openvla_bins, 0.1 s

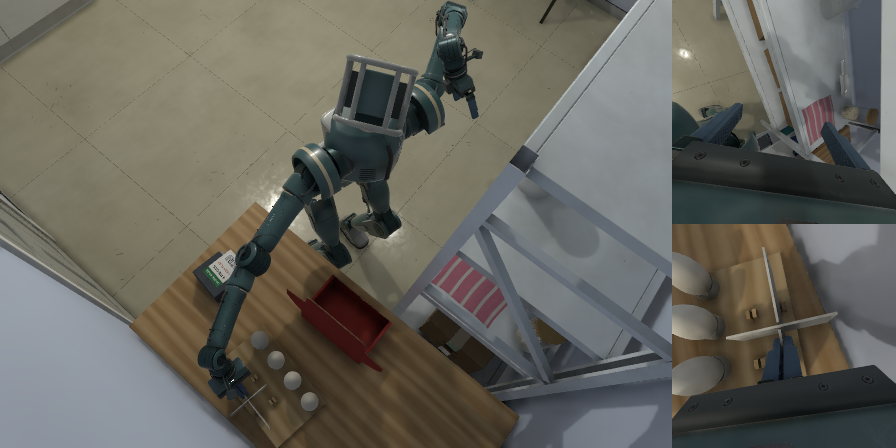R -281 511 1504, 28 69 66, -75 59 -29, 2. L 406 -372 1560, 39 61 69, 28 64 -72, 110. Base. Camera 1671, 7 -38 -92

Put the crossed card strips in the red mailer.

135 117 117 130 133 126 2 128 128 128 128 128 128 255 128 128 128
